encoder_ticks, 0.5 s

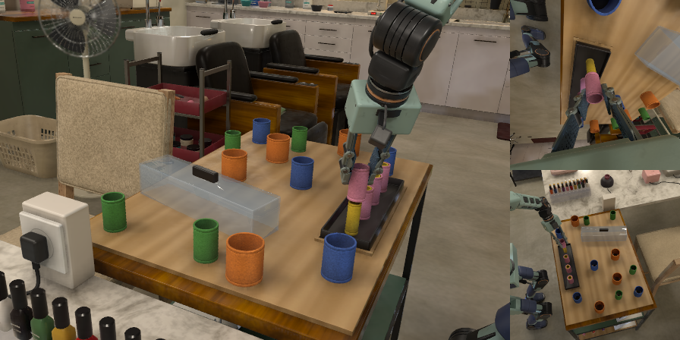R joints 5 22 44 126 -53 57 136, 402 98 132, 23 -40 -89, 87 49 0, 30. Torso joints 306. Base. Camera 231 885 443, 40 -84 -37, -90 -44 4
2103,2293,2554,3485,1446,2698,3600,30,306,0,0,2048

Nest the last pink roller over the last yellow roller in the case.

2093,2308,2544,3487,1429,2691,3617,0,306,0,0,2048
